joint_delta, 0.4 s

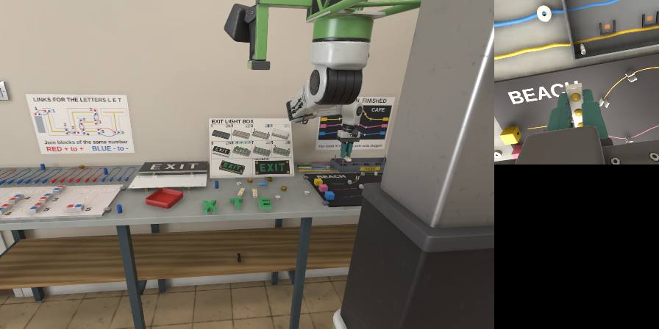R joints -3 69 81 64 -67 -88 -60, 815 -323 112, 0 0 -100, 0 -100 0, 17. Torso joints 549. Base. Camera -383 318 537, 93 -11 -36, -11 -99 2

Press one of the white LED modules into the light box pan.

R499500500503500499498483 B549409501
